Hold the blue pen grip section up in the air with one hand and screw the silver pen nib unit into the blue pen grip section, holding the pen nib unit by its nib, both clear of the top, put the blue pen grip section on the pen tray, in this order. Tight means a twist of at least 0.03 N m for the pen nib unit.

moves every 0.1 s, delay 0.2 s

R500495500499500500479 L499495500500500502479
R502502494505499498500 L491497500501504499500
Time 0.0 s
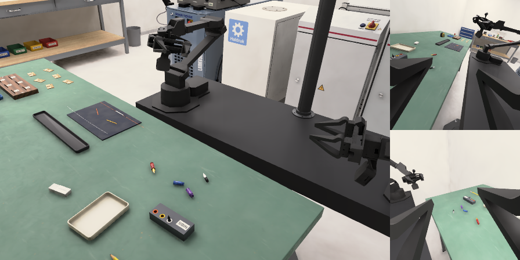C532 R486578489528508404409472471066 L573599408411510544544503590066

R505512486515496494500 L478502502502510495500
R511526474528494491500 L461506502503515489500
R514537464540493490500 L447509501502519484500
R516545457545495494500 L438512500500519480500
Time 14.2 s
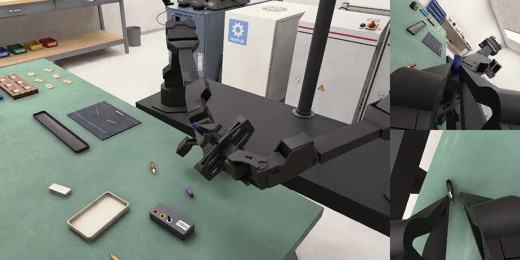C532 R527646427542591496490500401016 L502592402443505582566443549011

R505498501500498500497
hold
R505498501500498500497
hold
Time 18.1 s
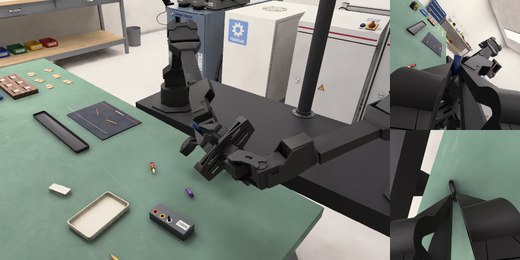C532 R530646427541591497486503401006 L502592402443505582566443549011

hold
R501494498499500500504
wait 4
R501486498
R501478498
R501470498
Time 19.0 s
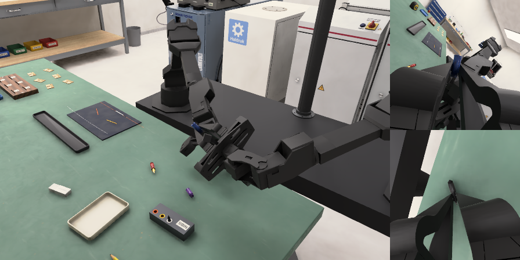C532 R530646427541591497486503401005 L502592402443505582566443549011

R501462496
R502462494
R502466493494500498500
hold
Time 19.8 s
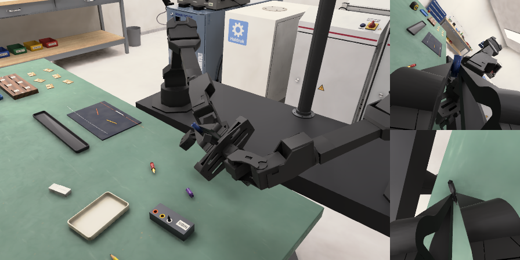C532 R529642428540591500486506401005 L502592402443505582566443549011

R497432498488496509500 L501495510
R493419501483494516500 L502504521500501502500
R486414504480492520500 L504515537
R480413505479493521500 L506519549500503501500
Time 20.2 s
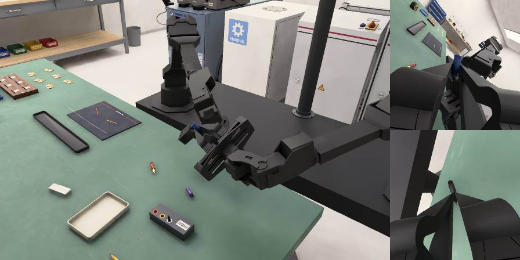C532 R528634429535594497487502401005 L502593402442505582566443550011

R473414505479494521500 L506516550499503501500
R467416504479495520500 L505508541
R463418504479495520500 L503498525
R459421503477495521500
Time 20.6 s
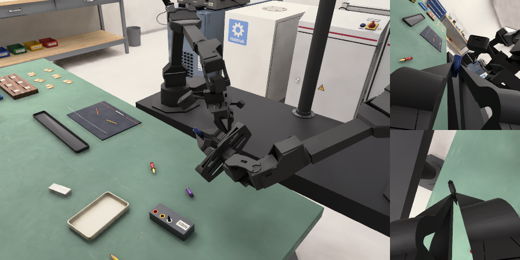C532 R521613431512598483498483401005 L503603415445507583566442549011

R455424500474495524500 L501486503
R453432497472495527500
R460450494473495525500
R471468492477496522500
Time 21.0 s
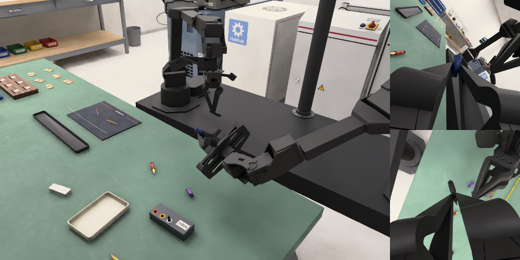C532 R508593431490592463509463407005 L503606419445507583566442549011

R484480494483497514500
hold
hold
hold
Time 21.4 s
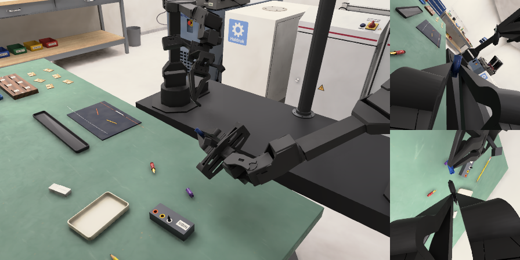C532 R499587429472579445522449417005 L503606419445507583566442549011

R497492497496500500500
R494500493496501500500
R489510487496502500500
R484520483497503501500
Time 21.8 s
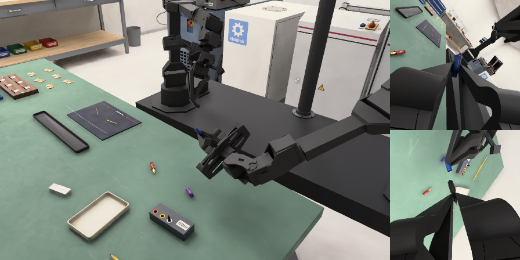C532 R498587428472577443524448418005 L503606419445507583566442549011

R483523483497504501500
R485518485
R491509490
R494502494
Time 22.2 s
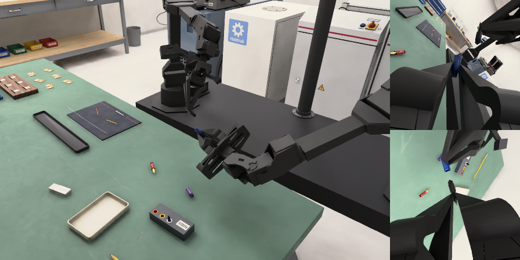C532 R495594424470576442522447418005 L503606419445507583566442549011

R496497497
hold
L500482501
R500492498498499499500 L500479501502500503500
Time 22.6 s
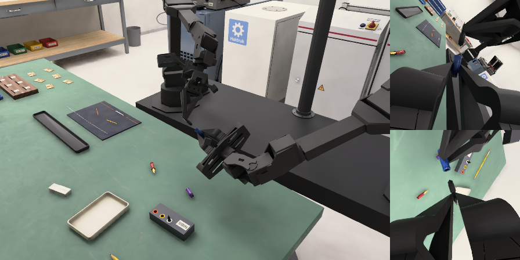C532 R494597422469576442522446418005 L503606419445507583566442549011

R503490497497497499500 L500476500504500502500
R505489496497496499500 L500474500506500502500
R506487496497495499500 L500473500506500502500
R506487496497496498500 L500473499505500503500
R505486497496497498500 L500475499504500503500
L500476499
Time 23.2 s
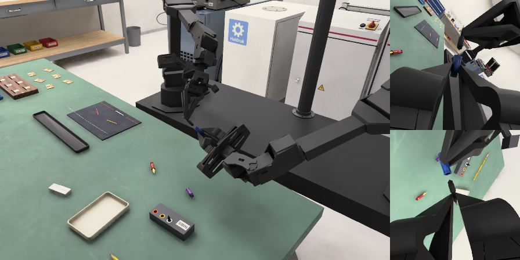C532 R495597422472576441524446419005 L504605419445505584564439546011

R502485497496498499500
hold
hold
R501486498497498500500 L499478499502500503500
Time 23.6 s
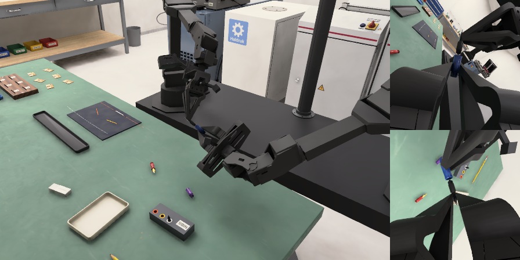C532 R496597421474576440525446420005 L504604419445503584564437544011

L499477498503500503500
R502486498497497500500 L499476498503499503500
R503486497 L499476498504499503500
R504486497496497499500 L499477498
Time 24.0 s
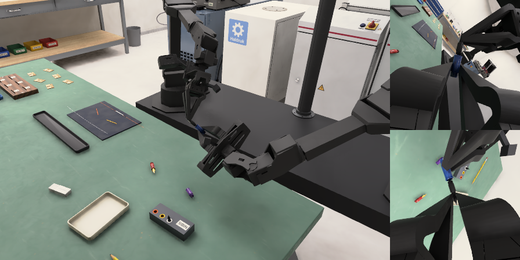C532 R496597421474576440526446420005 L504603419446502584564436543011

R504486497496497499500 L499477498
hold
R505487499 L499478500502500504500
L499478500
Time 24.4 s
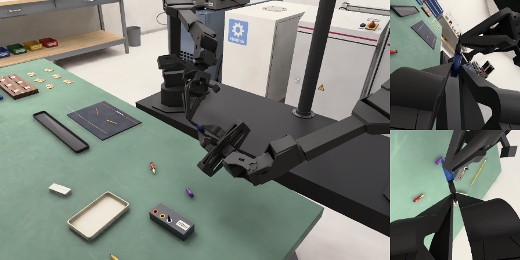C532 R496597421475575439528446421005 L503603419445501584563435542011

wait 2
R503487499 L499480499500499505500
R502487499497498500500 L498481499499499505500
R501486499 L498482498
R500486498 L498482498498499505500
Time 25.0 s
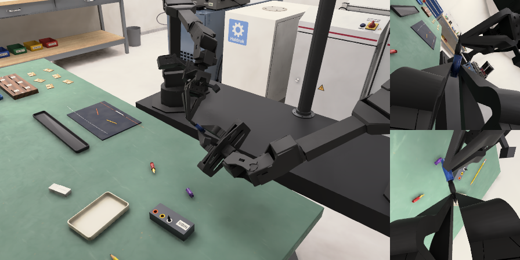C532 R496597420475575439529446421005 L504602419445501584563435542011

R500486498497499500500
hold
hold
hold
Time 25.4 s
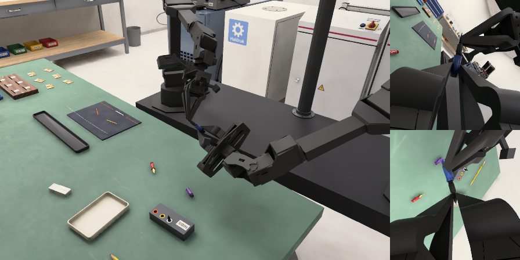C532 R496597420475575439530446421005 L503603418445502583563435543011

hold
R501486498496499500500 L499479498500499505500
R501485498 L498478498
R501485497 L498478498501499505500
R501485497496499499500 L498477498
L498477498502499505500
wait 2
R501486498
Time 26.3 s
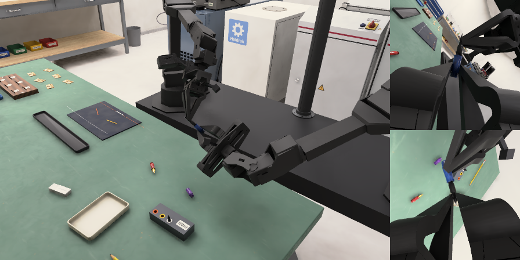C532 R496596420475575438530446422005 L503602418444501583563435543011

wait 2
R501486498497497500500 L500479499500500505500
R502486498497496501500
R503486498497495501500 L500477499501500505500
R503486498497495500500 L500476499502500505500
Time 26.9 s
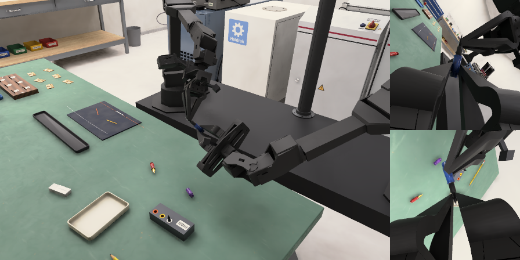C532 R497596420476575438532446422005 L503602418444500583563435543011

R504486498 L500474498503500505500
R505486498497496499500 L499474498504499505500
R504486498 L499474498504499504500
R504486498496497499500 L499474498504499504500
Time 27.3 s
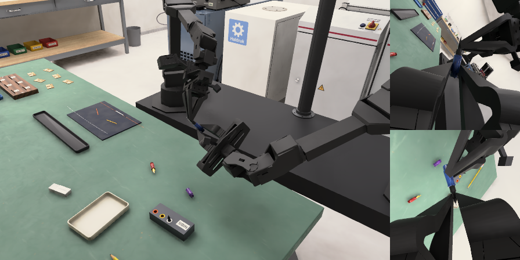C532 R498596419478575437536446424005 L503601418444499583563434542011

R504486498496497499500
L500475499503500504500
hold
L500477500502500504500
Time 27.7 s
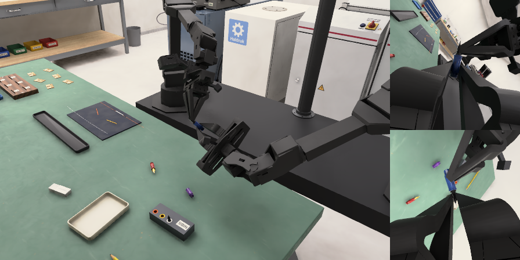C532 R499596419480574436538446425005 L503600418444497582563433540011

hold
hold
R502487500498499499519
hold
hold
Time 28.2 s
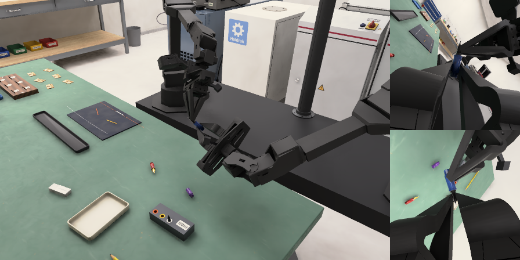C532 R499596419480574436538446425023 L503600418444496582562433540011

hold
R500481502498498500500
R498472507502497500500
R494464511511490500509
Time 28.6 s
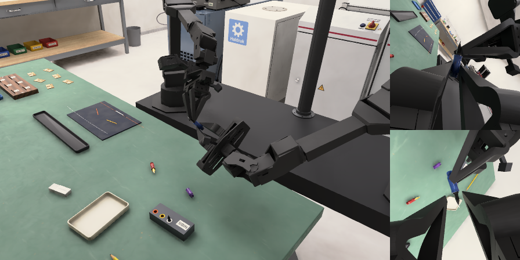C532 R499596419480575437538447424024 L503600418443496582563433540011

R488456512522479497500
R482457509527466492512
R479467503526457487500
R481477499519450481508
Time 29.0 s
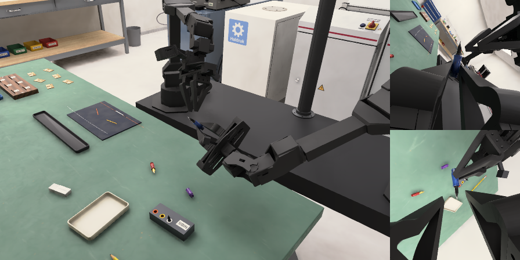C532 R497589423491587452555464425041 L503600418443496582563433540011

R486482495509446477500
R491486493499445475508
R496489492489445474500
R499491493484451476505
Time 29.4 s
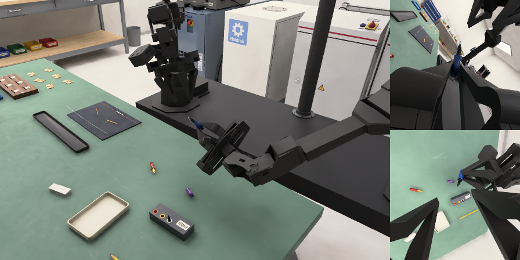C532 R492586422531592476583461460057 L503600418443496582563433540011

R501492494482461480500
R502492496485474485500
R503491497490486491500
hold
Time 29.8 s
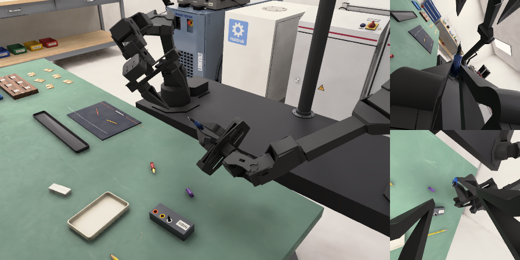C532 R491587420560579485580440507062 L503600418443496582563433540011

hold
hold
R502497499497498498468
R505505499498498496500
